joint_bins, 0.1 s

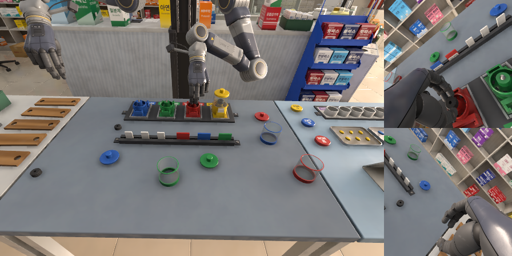R joints 98 97 -90 107 105 -51 -14, 415 -388 202, 0 0 -100, 94 33 0, 27, tips 15 26 125, 24 68 126, 6 67 125, -10 40 66, -21 39 60. L joints 35 32 -95 125 -2 -106 67, 356 50 75, 1 0 -100, -100 -5 -1, 18, tips 15 -30 124, 23 -64 125, 6 -63 125, -10 -41 65, -22 -39 58. Torso joints 566. Base. Camera 982 36 445, -77 1 -64, 0 100 2

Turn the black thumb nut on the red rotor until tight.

128 128 128 128 128 128 128 71 128 128 128 128 128 128 128 128 128 128 128 128 128 128 128 147 136 116 132 143 150 108 6 128 127 128 128 129 128 129 129 128 128 128 127 128 128 128 128 128 128 128
